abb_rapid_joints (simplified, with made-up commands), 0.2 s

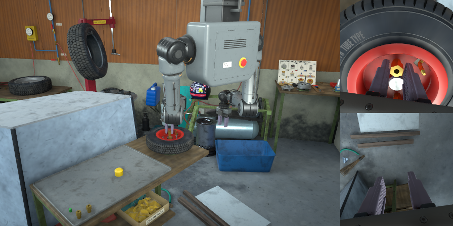R joints -14 -9 32 106 -52 -90 -81, 299 -341 112, 1 0 -100, -98 -18 -1, 40. L joints 8 -6 -41 80 68 -91 112, 392 39 119, 0 0 -100, -66 -75 0, 26. Torso joints 642. Base. Camera -940 876 837, 79 -50 -35, -54 -84 -1
T_ROB_R: MoveAbsJ [-13.7,-8.6,31.8,106.4,-51.8,-89.8,-81.2], v10, fine, tool0;
T_ROB_R: g_MoveTo 40.5;
T_ROB_L: MoveAbsJ [7.9,-6.0,-41.1,80.4,68.4,-90.7,111.9], v10, fine, tool0;
T_ROB_L: g_MoveTo 26.3;
Set_torso [642.1];
Set_base [0.0,0.0,0.0];

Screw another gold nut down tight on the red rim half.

T_ROB_L: g_MoveTo 10.3;
Set_base [0.0,0.1,0.0];
